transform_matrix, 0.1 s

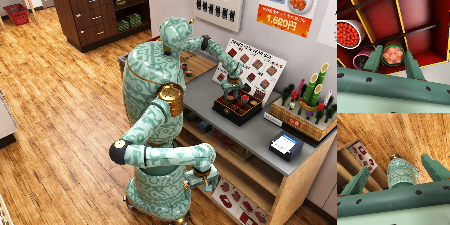R 164 -548 158, 1 0 -100, -94 -34 -1, 110. L 459 144 64, 0 0 -100, -100 -10 0, 46. Base. Camera 26 -1187 1112, 3 76 -65, 100 -7 -4
right matrix: 0.338 -0.941 0.011 0.164 -0.941 -0.338 0.001 -0.548 0.002 -0.011 -1.000 0.158; gripper: 0.110
left matrix: 0.096 -0.995 0.000 0.459 -0.995 -0.096 -0.003 0.144 0.003 0.001 -1.000 0.064; gripper: 0.046
base: 0.000 0.000 0.000

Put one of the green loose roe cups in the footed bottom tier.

right matrix: 0.338 -0.941 0.011 0.165 -0.941 -0.338 0.001 -0.548 0.003 -0.011 -1.000 0.159
left matrix: 0.096 -0.995 -0.006 0.460 -0.995 -0.096 0.003 0.144 -0.004 0.006 -1.000 0.062; gripper: 0.061
